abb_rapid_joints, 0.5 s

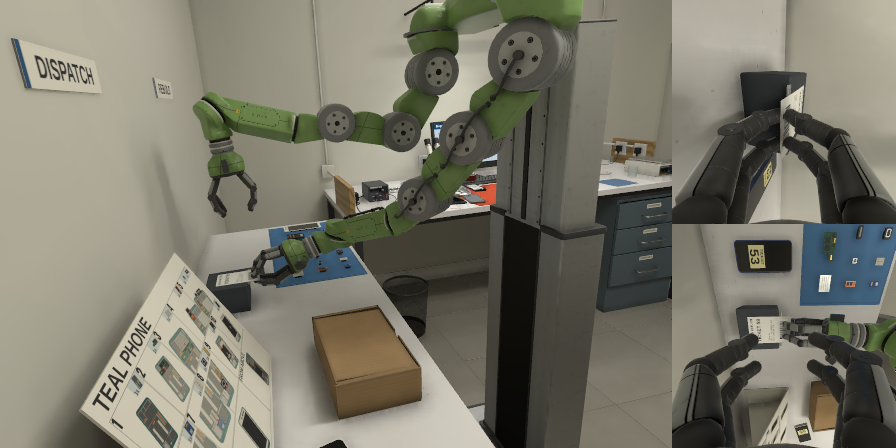R joints 5 34 57 16 121 146 -63, 622 -244 1062, -9 0 -100, -100 0 9, 55, tips 18 -36 147, 18 35 146, -18 36 147, -18 -36 147. L joints -56 37 -10 44 85 60 83, 594 -212 877, 94 -2 -34, 34 0 94, 0, tips 18 7 147, 18 -7 146, -18 -6 147, -18 8 147. Torso joints 777. Base. Camera 572 847 1320, -18 -94 -29, -97 22 -8
T_ROB_R: MoveAbsJ [4.6,33.6,57.2,16.0,121.2,145.7,-63.2], vmax, fine, tool0;
T_ROB_R: g_MoveTo 54.9;
T_ROB_R: Set_thumb [18.2,-35.8,146.5];
T_ROB_R: Set_index [18.4,35.1,146.1];
T_ROB_R: Set_middle [-18.4,35.6,146.7];
T_ROB_R: Set_ring [-18.4,-36.1,146.7];
T_ROB_L: MoveAbsJ [-55.6,37.2,-9.7,43.6,84.6,59.6,83.1], vmax, fine, tool0;
T_ROB_L: g_MoveTo 0.0;
T_ROB_L: Set_thumb [18.1,6.9,146.9];
T_ROB_L: Set_index [18.4,-7.2,146.5];
T_ROB_L: Set_middle [-18.4,-6.5,146.9];
T_ROB_L: Set_ring [-18.4,7.5,146.5];
Set_torso [777.5];
Set_base [0.0,0.0,0.0];

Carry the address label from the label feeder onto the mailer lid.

T_ROB_R: MoveAbsJ [4.6,33.4,57.5,15.9,121.1,145.8,-63.3], vmax, fine, tool0;
T_ROB_R: g_MoveTo 55.1;
T_ROB_R: Set_thumb [18.2,-36.5,146.8];
T_ROB_R: Set_index [18.4,35.2,146.1];
T_ROB_R: Set_middle [-18.4,35.5,146.8];
T_ROB_R: Set_ring [-18.4,-36.1,147.5];
T_ROB_L: MoveAbsJ [-57.5,29.3,-5.6,56.0,89.7,64.2,71.8], vmax, fine, tool0;
T_ROB_L: Set_thumb [18.1,2.6,145.4];
T_ROB_L: Set_index [18.4,-3.8,144.9];
T_ROB_L: Set_middle [-18.4,-1.2,144.5];
T_ROB_L: Set_ring [-18.4,2.8,144.3];
